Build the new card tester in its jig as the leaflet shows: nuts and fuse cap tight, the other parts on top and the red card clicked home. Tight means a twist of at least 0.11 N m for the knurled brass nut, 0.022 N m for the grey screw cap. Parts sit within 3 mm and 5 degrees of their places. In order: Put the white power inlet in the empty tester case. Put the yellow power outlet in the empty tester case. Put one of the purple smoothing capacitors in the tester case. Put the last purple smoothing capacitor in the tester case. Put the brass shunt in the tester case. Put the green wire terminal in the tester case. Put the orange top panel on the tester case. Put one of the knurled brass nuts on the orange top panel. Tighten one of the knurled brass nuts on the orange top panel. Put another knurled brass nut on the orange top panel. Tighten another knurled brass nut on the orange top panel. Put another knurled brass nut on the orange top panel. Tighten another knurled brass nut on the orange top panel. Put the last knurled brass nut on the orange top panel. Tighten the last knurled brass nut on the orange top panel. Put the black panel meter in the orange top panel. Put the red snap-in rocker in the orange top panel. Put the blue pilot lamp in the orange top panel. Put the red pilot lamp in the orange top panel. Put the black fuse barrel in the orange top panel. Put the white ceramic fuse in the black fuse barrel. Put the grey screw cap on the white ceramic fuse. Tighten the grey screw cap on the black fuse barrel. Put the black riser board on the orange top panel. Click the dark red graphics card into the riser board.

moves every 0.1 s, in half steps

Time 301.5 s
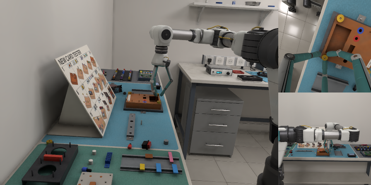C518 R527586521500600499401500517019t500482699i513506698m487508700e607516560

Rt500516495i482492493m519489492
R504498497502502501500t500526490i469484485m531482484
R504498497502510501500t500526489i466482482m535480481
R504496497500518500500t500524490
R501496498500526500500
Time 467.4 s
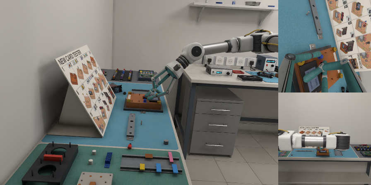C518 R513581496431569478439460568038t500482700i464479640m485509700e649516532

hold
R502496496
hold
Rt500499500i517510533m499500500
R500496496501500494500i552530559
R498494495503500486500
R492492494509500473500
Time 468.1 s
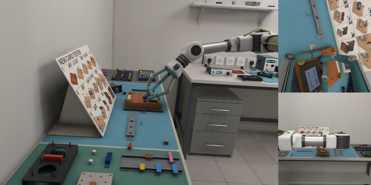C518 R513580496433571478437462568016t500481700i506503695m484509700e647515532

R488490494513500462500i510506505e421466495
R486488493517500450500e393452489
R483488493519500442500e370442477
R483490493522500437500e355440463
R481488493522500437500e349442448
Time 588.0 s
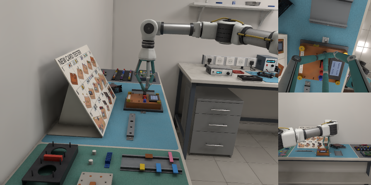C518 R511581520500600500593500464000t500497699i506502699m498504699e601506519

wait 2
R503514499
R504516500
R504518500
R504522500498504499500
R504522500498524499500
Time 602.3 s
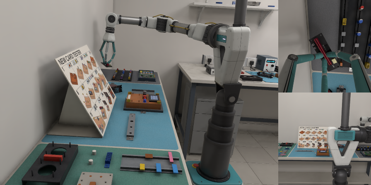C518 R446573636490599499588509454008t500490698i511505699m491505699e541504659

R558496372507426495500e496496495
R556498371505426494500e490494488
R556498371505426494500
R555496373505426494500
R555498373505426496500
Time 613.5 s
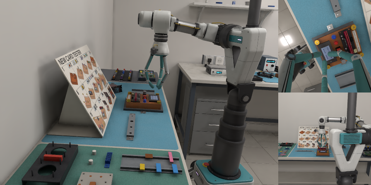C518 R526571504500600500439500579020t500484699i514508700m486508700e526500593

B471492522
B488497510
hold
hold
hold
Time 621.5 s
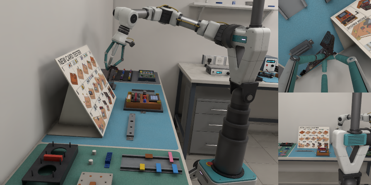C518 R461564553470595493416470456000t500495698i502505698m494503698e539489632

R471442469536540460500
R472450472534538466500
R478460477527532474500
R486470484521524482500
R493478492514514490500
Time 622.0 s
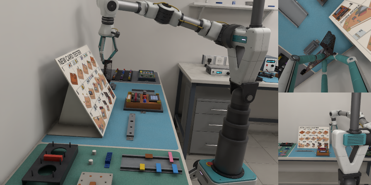C518 R457556550493598516404497473000t500495698i502505698m494503698e534489593

R499486497
hold
hold
hold
hold
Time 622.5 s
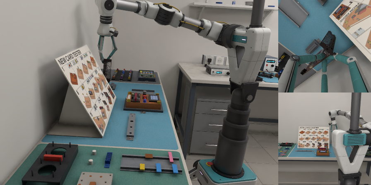C518 R456555550495598520403500476000t500495698i502505698m494503698e534490586

hold
R504486500
R504474500
R505454498
R509444496
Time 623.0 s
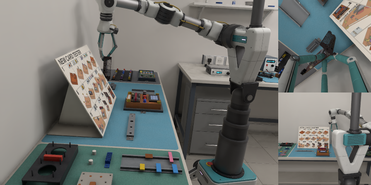C518 R456550550495598520403500476000t500495698i502505698m494503698e534489586

R523448491503502499500
R538462484504502500500
R561478473507502499500
R579490465510502498500
R600494455513502498500
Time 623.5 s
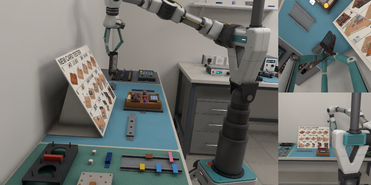C518 R467544545496597524403501477000t500495698i502505698m494503698e536483588

R613498448513502498500
R619496445513502498500e513468498
R620498448513502498500
R611498452513502498500
R600506455511502497500
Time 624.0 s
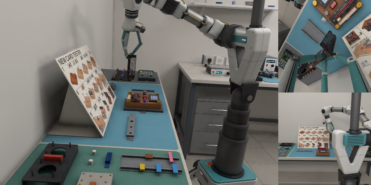C518 R491544535497594533403504478000t500495698i502505698m494503698e539475588

R579518465508502497500
R559534474506502497500
R535538485
R518534491
R509520496
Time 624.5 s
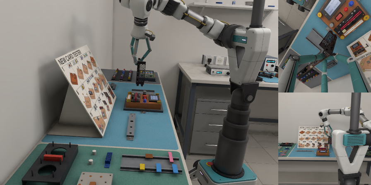C518 R500551531499593537402507479000t500495698i502505698m494503698e539477586

hold
R503500499
hold
hold
hold
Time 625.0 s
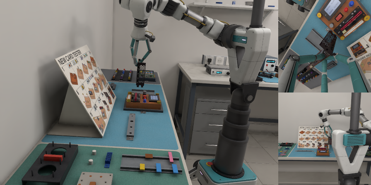C518 R500552531499593536402507479000t500495698i502505698m494503698e538477586

B500501500
B502508500
B505522500
B508538500
B510551501
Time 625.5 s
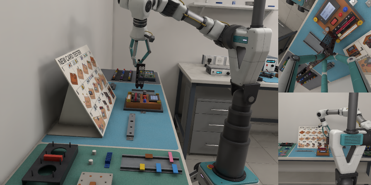C518 R500552522499593536402507479000t500495698i502505698m494503698e538478577

B511558501
B512559501
B511553501
B509543501
B506529500
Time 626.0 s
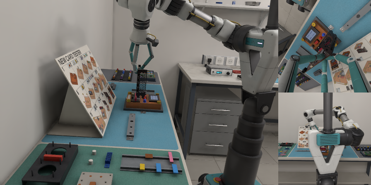C518 R501552491499593537403507479000t500495698i502505698m494503698e539478548

B503513500
hold
hold
hold
hold
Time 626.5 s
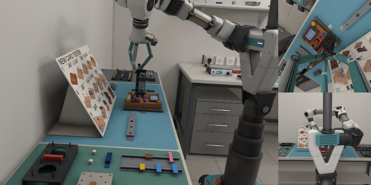C518 R500552492499593536402507479000t500495698i502505698m494503698e538477547

hold
hold
hold
hold
hold
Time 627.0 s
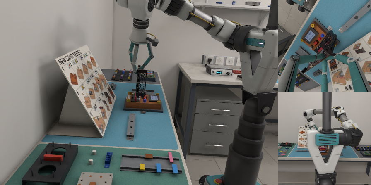C518 R501552490499593536402507479000t500495698i502505698m494503698e538477545

hold
R501510503504500500500t500518492i480484488m522488489 B500500500
R498524504507500499500t500524489i472480483m529484484
R498532504508500497500t500524488i471480482m530483483
R497530501t500524489
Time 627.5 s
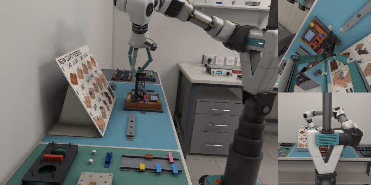C518 R500556491500592539403508479000t500496697i501505698m494503698e538480543

R502516501i472479482
R503506499
hold
R504498497
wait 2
R504500497503498499500i471479481
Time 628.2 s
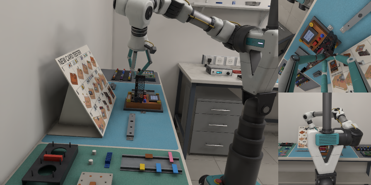C518 R500558491500592540403509479000t500496697i501505698m494503698e537481543

R503504495505496498500
R505506491508494497500
R505506491508496497500m531483483
R504504493506496497500
Rt500523490
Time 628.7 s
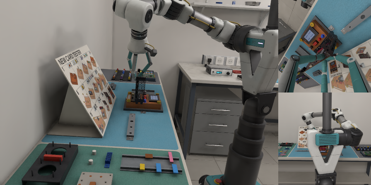C518 R500560490500590544403512477000t500496698i500505698m494503698e538482539

R501500498
R503500499
R503502499
R504502497
hold
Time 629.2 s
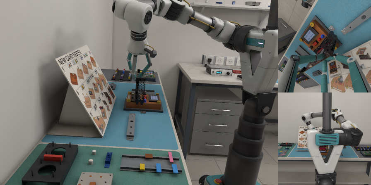C518 R500560490501590544404512476000t500496698i500505698m494503698e537483538

R504498497499500502500
R503498499497500501500i471478481
R502498501
R503498504496500500500
R503498504496500500500
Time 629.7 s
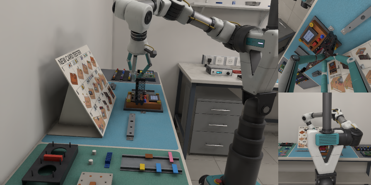C518 R500561490500590543404512476000t500496698i500505698m494503698e537483540

R503498504
R503498504497500501500t500522490
R504498502497500501500
Ri470478480
hold
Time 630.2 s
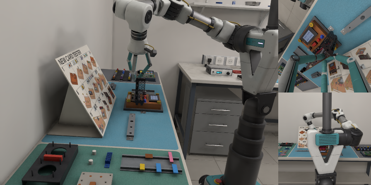C518 R500561491500591540404511476000t500495698i500505698m494503698e537483543

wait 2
R504498497t500511496i484489492m516491493
R504500497500502500500t500501500i500500501m500500501
R502500496500510504500t500499500i501500500m499500500
R501500498500520509500t500499500i501500500m499501500
R502500501497528514500t500498499i502500499m499500499
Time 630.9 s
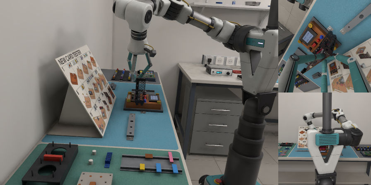C518 R500561491500592540402509481002t500493698i502506699m491504699e537483543

R502498501493532514500t500498499i502501499m499501499
R501496503487530511500t500491500i509503500m494504500
R501492503484524510500t500491501i510503501m492505501
R503486504481514506500i509502501m494504501
R503478506478506502500t500498501m499501501
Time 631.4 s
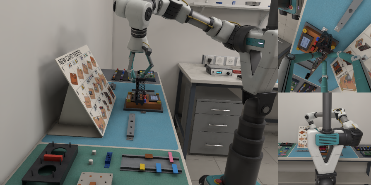C518 R500561491500595532400500500020t500483698i512509699m484509699e536482549

R503468508470502500500i502500501
R502462513464500499500m501500500
R502468517467500499500i501500500
R503478524475500500500e506496575
R504490531484500501500e507502569
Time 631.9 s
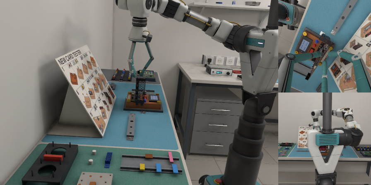C518 R500555493500599510400500500021t500483699i515509699m485509699e537480567

R503496542487500500500e507506569
R503498547489500499500
R501500546489500499500
R501500537491500500500
R503500524
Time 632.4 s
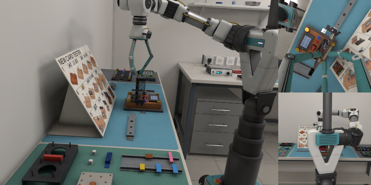C518 R500555501500600502400500500022t500483699i515509699m485509699e539482581

R502498513
R503498504
hold
hold
Rt500504500i497497500m504498500
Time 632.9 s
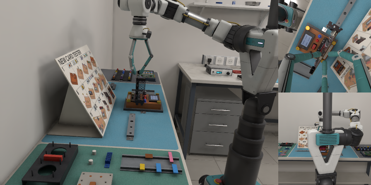C518 R500555503500600500400500500021t500483699i515509699m485509699e539482583

hold
Rt500504500i497498500m504498500
Rt500504500i496498500m504497500
Rt500504500i496498500m504497500
Rt500504500i496498500m504498500
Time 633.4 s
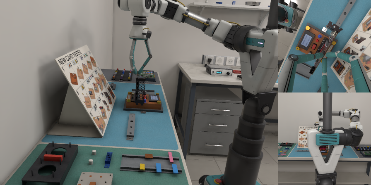C518 R500555503500600500400500500007t500490699i509505699m492504699e539482583

Rt500504500i496498500m504498500
Rt500504500i496498500m504498500
Rt500504500i496498500m504498500
Rt500504500i496498500m503498500
R503500499t500505498i493496497m507496497
R503502499t500505498i494496497
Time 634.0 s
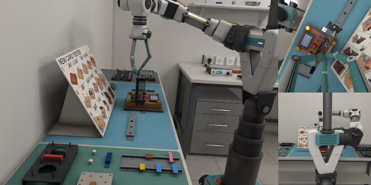C518 R500555503500600500400500500000t500494700i505503700m495503700e539482583

R503508499i494496497
R504512497
R504516497m507496498
R503516499t500507497i490494496m510494496
R503518499t500507498
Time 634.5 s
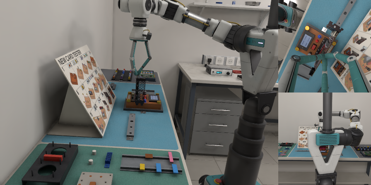C518 R500557503500600500400500500000t500496698i505503699m496503699e539483583

R503520499t500507498i489494496m511493495
Rt500508498i488493495m513492495
Rt500509497i486491494m514491494
Rt500510497i485490493m515490493
Rt500510497i484489493m516489493
Rt500511497i482488492m518488492
Rt500512496i481488491m519487491
Rt500513495i480487490m521486489
Rt500514495i478486489m521486489
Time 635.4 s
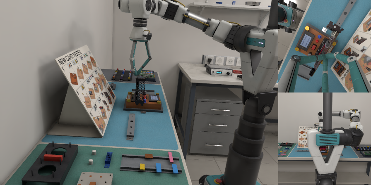C518 R500557503499600500400499500000t500498697i505504699m497504700e539483583

R500520500t500514495i477485488m523485488
R500522500t500515494i476484487m524484487
R499526502t500516494i475483487m525483486
R497530501t500517494i473482486m527482485
R497530501t500518494i472482485m528481484
R497530501t500518493i471481484m528481483
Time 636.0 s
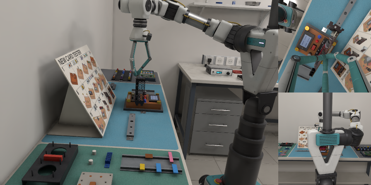C518 R500558503499600500400499500000t500499696i505505700m497504699e539484583

R497532501t500519492i469480482m530480482
Rt500520492i468479482m531479482
Rt500521492i467479481m532479481
Rt500522491i466478480m533478480
Rt500523491i465477479m534477479
Rt500524490i464477478m535477478
Rt500525489i463476476m536476476
R497528501t500526488i461475475m537475475
R497518501t500527488m538475475
R498504499t500528487i459474473m540474473
R500492500t500529486i458474472m541474472
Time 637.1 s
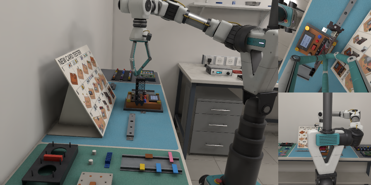C518 R500558503500600500400500500000t500499696i505504699m498504699e539484583

R501482498t500530485i457474471m542474471
R503480499t500532484i456473470m543473470
R505482498t500533483i455473469m543473469
Ri454473468m544472468
Rt500532483i453473467m545471466
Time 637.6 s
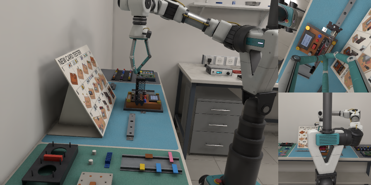C518 R500555503500600500400500500000t500500695i505503699m498504699e539483583

Rt500533483i452472466m546470465
hold
Rt500521489i464478477m534477476
Rt500500499i489493493m508491493
Rt500483504i508504500m489503500
Rt500483504i511506500m487505500
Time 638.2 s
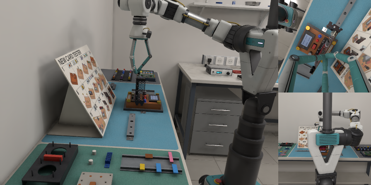C518 R500555503500600500400500500000t500495696i506503698m495504699e539483583

Rt500486503
Rt500495501
hold
Rt500501500i499500500m500499500
Rt500501500m500499500
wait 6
R505478498t500494500i505503500m495503500e504488497
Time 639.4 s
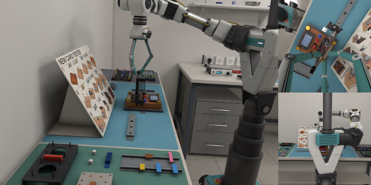C518 R500555503500600500400500500022t500483699i515509699m485509700e539483583

R510456498t500488500i510506500m490506500
R526432498t500484500i514508500m486508500
R544426498t500483500i516509500m485509500
R566430498t500483500i516509500m485509500
R581442500t500483500i516509500m485509500
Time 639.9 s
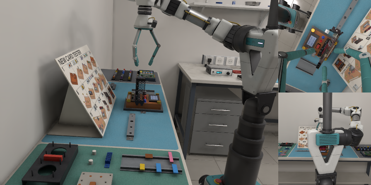C518 R506543503500600500400500500066t500460699i534520699m466519700e542477584

R587454498e522470523
R582462498
R564472498
R547480497
R525488500
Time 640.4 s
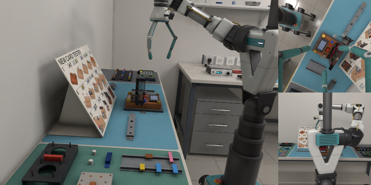C518 R520536503499600500400499500089t500449699i545526699m456525700e546471588

hold
hold
hold
hold
hold
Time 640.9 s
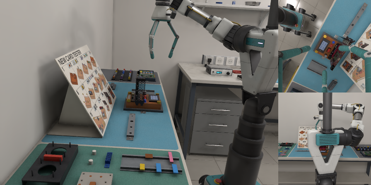C518 R522535503500600500400500500089t500449699i545526699m456525700e546471588

hold
hold
hold
hold
hold
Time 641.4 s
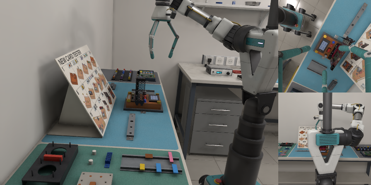C518 R522535503500600500400500500089t500449699i545526699m456525700e546471588

done
